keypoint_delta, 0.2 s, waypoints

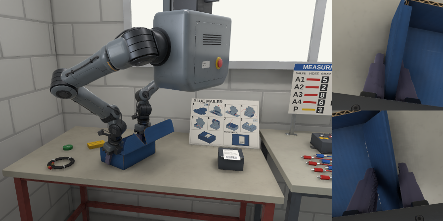R -143 551 1344, -10 99 8, 58 -1 81, 33. L -292 578 1161, -29 93 21, 58 0 81, 14. Base. Camera 599, 0 26 97, 100 0 0

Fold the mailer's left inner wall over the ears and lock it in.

R510512496478494527467494511 L510523487486493506490493515 B500500500
